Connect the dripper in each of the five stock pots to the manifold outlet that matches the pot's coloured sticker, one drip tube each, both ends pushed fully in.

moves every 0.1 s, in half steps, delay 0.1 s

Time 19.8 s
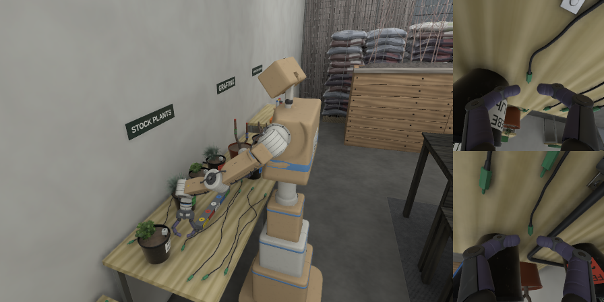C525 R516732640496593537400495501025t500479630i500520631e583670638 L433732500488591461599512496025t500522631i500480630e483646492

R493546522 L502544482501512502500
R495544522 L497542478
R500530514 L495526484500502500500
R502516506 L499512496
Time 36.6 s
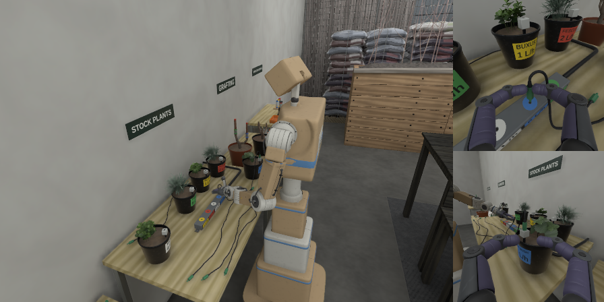C525 R573698677412494452452499588026t500478630i500521631e632644677 L475721592456541580588499548006t500514631i500491631e533673490

L477498477 B493485500
L475498476 B493485500
L476498475500498500500 B493485500
L474496474 B492484499
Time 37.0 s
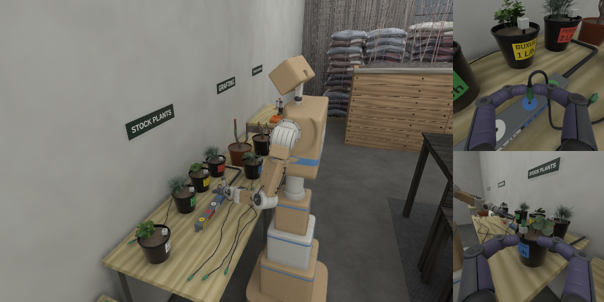C525 R578698682412494452452499588026t500478630i500521631e637644681 L474721592456541580588500548006t500514631i500491631e536672492

L476496475 B492484499
L477496477 B493485499
L477498477e478492488 B493486500
L478498478 B493487500
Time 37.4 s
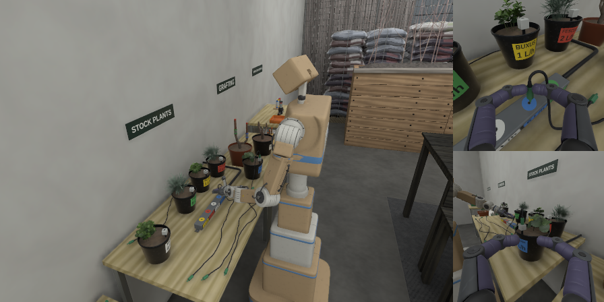C525 R584698687412494453453499588026t500478630i500521631e643644686 L475721592456541580587500549006t500514631i500491631e538671495

L478498478 B494487500
L482498480 B495488499
L483498482 B495489499
L485498484 B495491500
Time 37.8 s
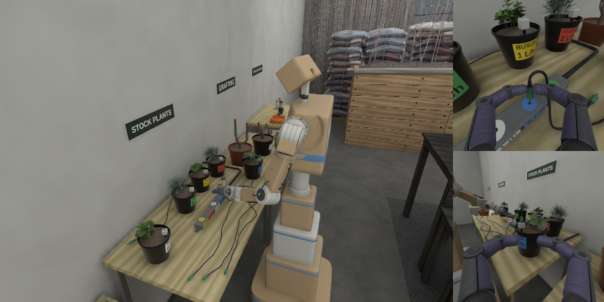C525 R588698690412494453453499588026t500478630i500521631e647644689 L475721592456541580588499548006t500514631i500491631e539670496

L485498484 B495491500
L490496488 B496493500
L493496490 B497494500
L494498492 B498496500
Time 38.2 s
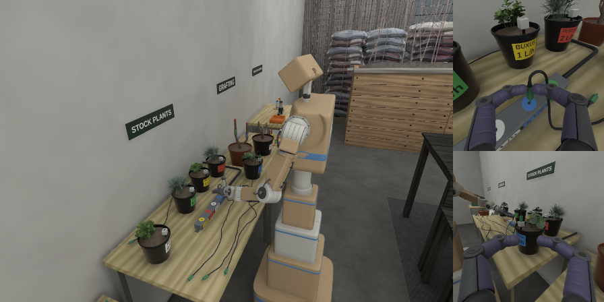C525 R591698693412494453453499588026t500478630i500521631e650644692 L475721592456541580588500548006t500514631i500491631e540669498

L496498493 B499497500
hold
L499498496
hold
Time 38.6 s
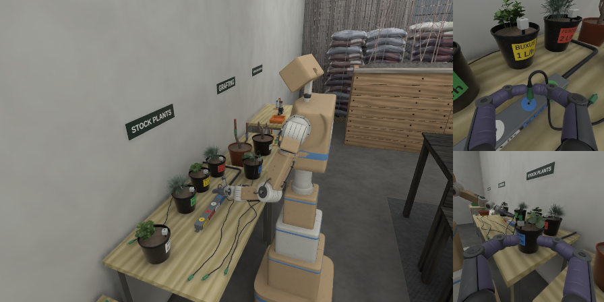C525 R592698694412494453453499588026t500478630i500521631e651644692 L475721592456541580588499548006t500514631i500491631e541669498

hold
hold
L501488497
L501476494498500501500
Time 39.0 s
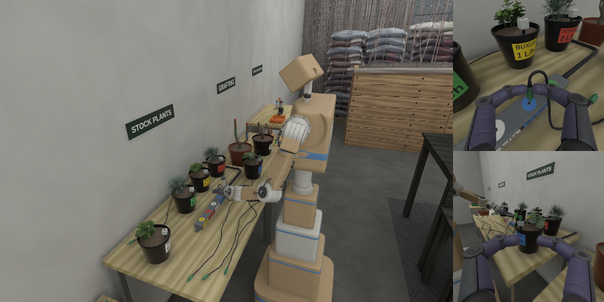C525 R592698694412494453453499588026t500478630i500521631e651644692 L475721592456541580588500548006t500514631i500491631e541669498

L501462483492502503500
L500456467483506504500
L502474448469512508500
L508500440457516511500
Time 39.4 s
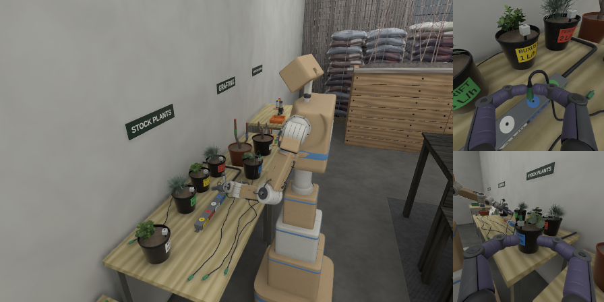C525 R592698694412494453453499588026t500478630i500521631e651644692 L475714587457547577589506546006t500514631i500491631e540667492

L516520444451518513500
L520528454452518510500t500490493i500514491
L524532460451520509500t500488492i500516489
L527532465449522507500t500487491i500518487
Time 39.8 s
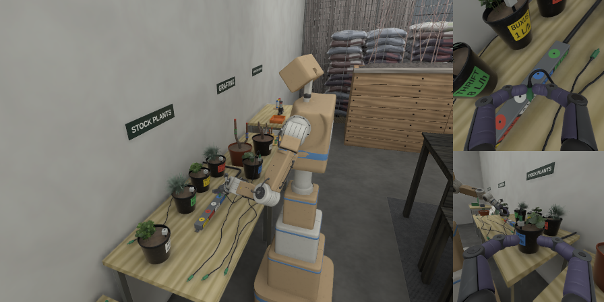C525 R592698694412494453453499588026t500478630i500521631e651644692 L479721575462570560592529525006t500513631i500491631e535662485

L527530465449522507500t500488492i500516489
L529528464450522504500t500487492i500518488
L531524463450522504500t500486490i500520486
L529520464451522501500t500484489i500522484e473494532
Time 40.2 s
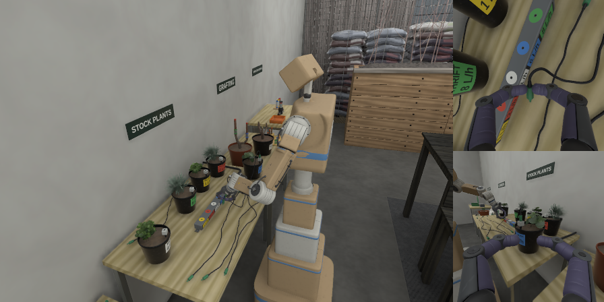C525 R592698694412494453453499588026t500478630i500521631e651644692 L485727567466587537593537498006t500513631i500491631e530660488

L528516462451522501500t500483488i500523483e474496541
L529512460450524500500e479502552
L530508459450524497500e487508564
L529504460453522495500e490508572
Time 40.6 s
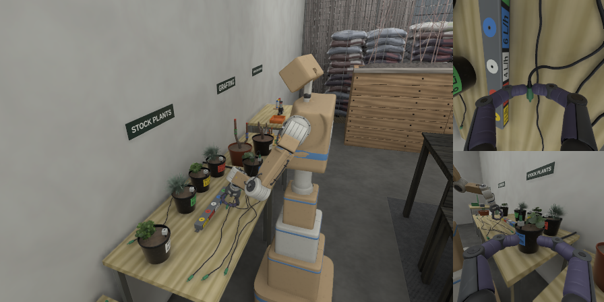C525 R592698694412494453453499588026t500478630i500521631e651644692 L491731559469595510589532469006t500513631i500490631e526660496

L523498473465516494500e479494562
L515496483477510494500e463476549
L517494503485510495500e436448545
L515496497485508495500e415420546
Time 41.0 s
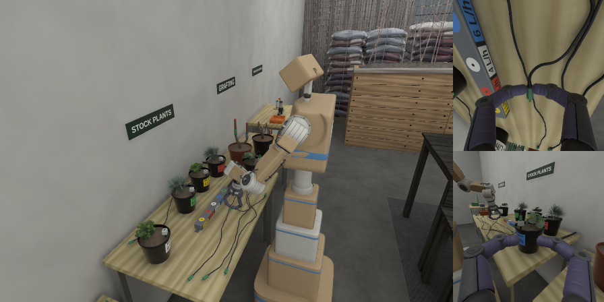C525 R592698694412494453453499588026t500478630i500521631e651644692 L495730555472596495586523454006t500513631i500490631e519655506

L507498471482504495500e427418541
L505498463482502495500e457446533
L512498471480506494500e478468539
L518504473474512493500t500484489i500522484e485472558
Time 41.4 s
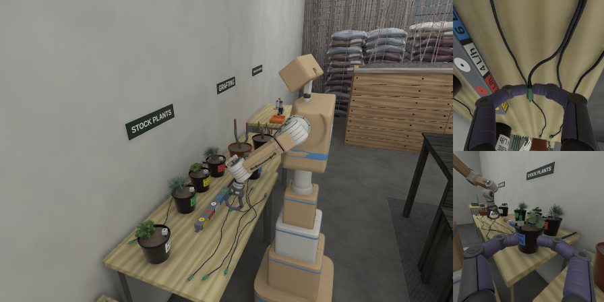C525 R592698694412494453453499588026t500478630i500521631e651644692 L496730550473595484584515448006t500513631i500490631e508643513

L517510475474512493500e490472562
L510514482483506497500t500486490i500521486e496484545
L504514492493502497500e501496523
Lt500489493i500515491
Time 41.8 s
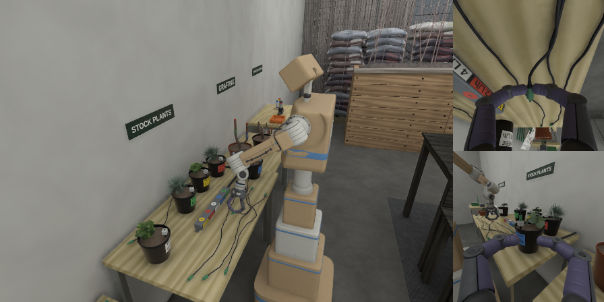C525 R592698694412494453453499588026t500478630i500521631e651644692 L498733546474593473581506442006t500513631i500491631e507640521

L503500498500500500500t500492494i500512493
hold
L502498499
hold
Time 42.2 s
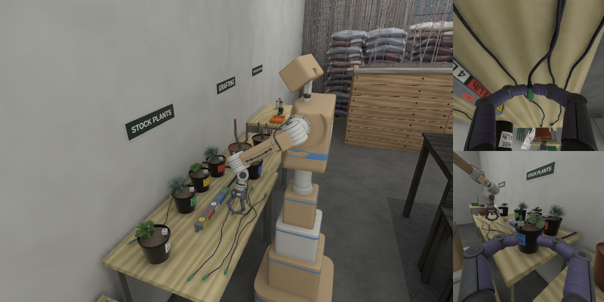C525 R592698694412494453453499588026t500478630i500521631e651644692 L498734546474593473581505442006t500513631i500491631e507640522

hold
L507504503
L512510511e507504522
L517518518e509502535
L517522522e513504537
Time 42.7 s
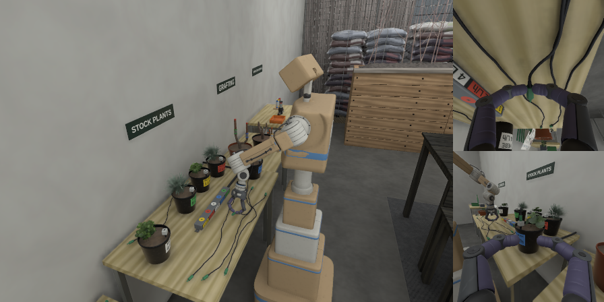C525 R592698694412494453453499588026t500478630i500521631e651644692 L500735548475593473581505442006t500513631i500491631e508640526

L519524526
L521524525
L519522521
L514520517
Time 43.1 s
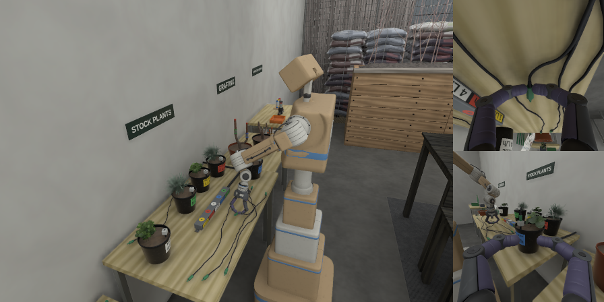C525 R592698694412494453453499588026t500478630i500521631e651644692 L503740553475593473581505442006t500513631i500491631e511642531

L503514501
L488506479
L479500464t500491495i500513492
L472500458t500489494i500516490
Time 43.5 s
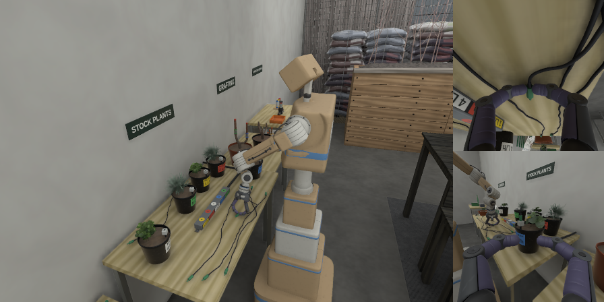C525 R592698694412494453453499588026t500478630i500521631e651644692 L503743553475593473581505442007t500513630i500490631e512644531

L475500462t500488493i500518488
L482500469t500487492i500520487
L488500479t500485490i500522484
L494500487t500484489i500524482
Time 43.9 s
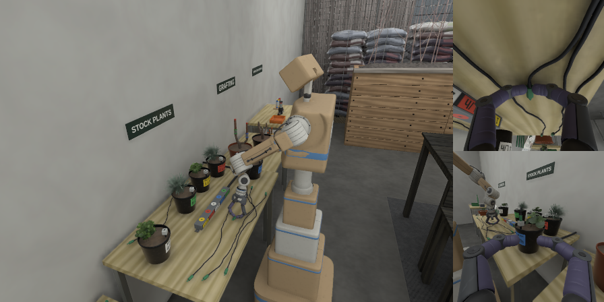C525 R592698694412494453453499588026t500478630i500521631e651644692 L499743547475593473581505442006t500513630i500490631e510643526

hold
hold
L501498494t500486491i500521485
L501496494t500494497i500510495
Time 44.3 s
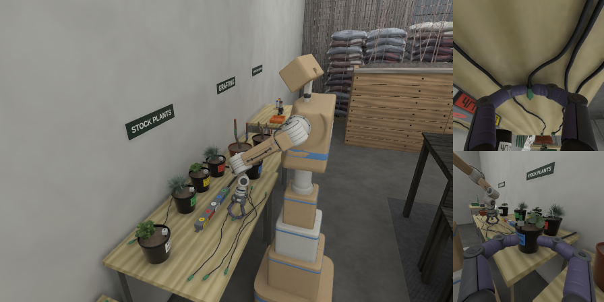C525 R592698694412494453453499588026t500478630i500521631e651644692 L498743547475593473581505442006t500513630i500490631e510643525

Lt500501500i500499500
L501496497t500503500i500497500
Lt500505500i500495500
Lt500509500i500489500
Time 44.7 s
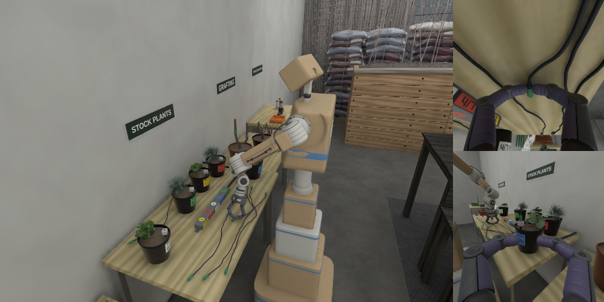C525 R592698694412494453453499588026t500478630i500521631e651644692 L498743546475593473581505442010t500515631i500489631e510643525

L502494499t500506500
L503488501t500503499
L508472504
L512458511e489480509
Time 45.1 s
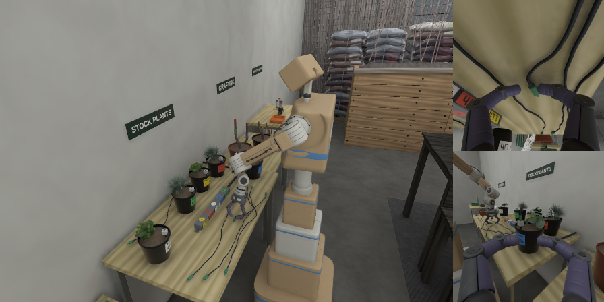C525 R592698694412494453453499588026t500478630i500521631e651644692 L498742547475593473581506442025t500522630i500480631e509642525

L513450513e486470519
L515452512t500499500e485466522
L510466508e490474518
L507482503e495484515
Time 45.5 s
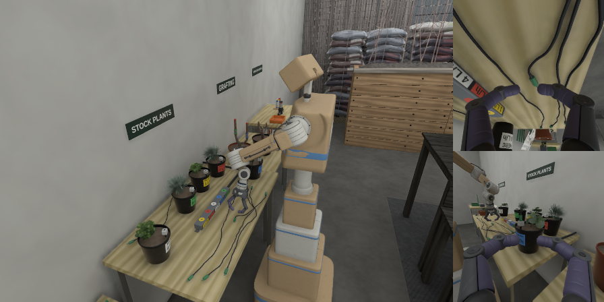C525 R592698694412494453453499588026t500478630i500521631e651644692 L501732550474593474581506442026t500521630i500479631e506636528

L502492499
hold
hold
hold
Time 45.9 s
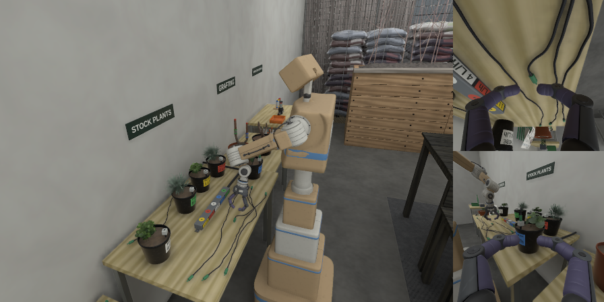C525 R592698694412494453453499588026t500478630i500521631e651644692 L502731550475593473581506442025t500521630i500479631e506635529

L501504494500490500500e501496509
L499512491500478500500e502496513
L494520487502468499500e505502511
L493524486502464499500
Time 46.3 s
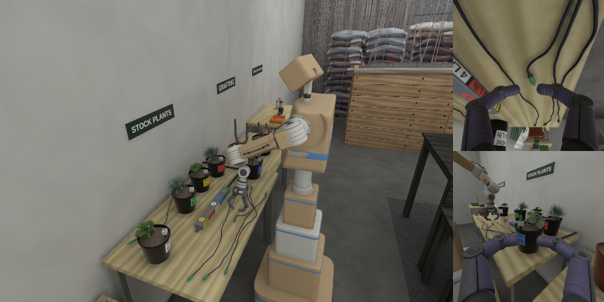C525 R592698694412494453453499588026t500478630i500521631e651644692 L501733549479593470588505453025t500521630i500479631e506635531

L493526483500462500500
L493530483500464500500
L492532481502478499500
L494532480502492499500
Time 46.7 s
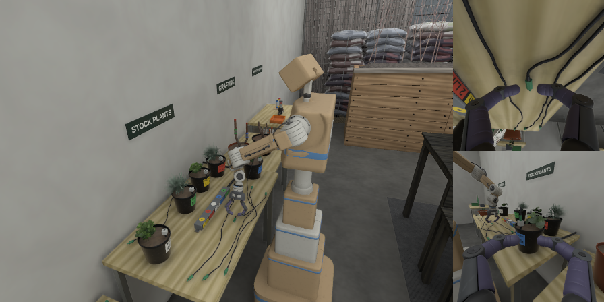C525 R592698694412494453453499588026t500478630i500521631e651644692 L500739546486593466597505475025t500521630i500479631e508638531

L497522485
L501514494
L502508499
L502506499
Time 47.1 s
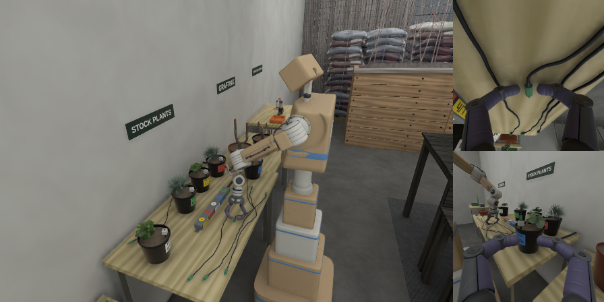C525 R592698694412494453453499588026t500478630i500521631e651644692 L499744544487593466597505476025t500521630i500479631e510641531

hold
hold
L502500499t500496501i500506500
L501500502
hold
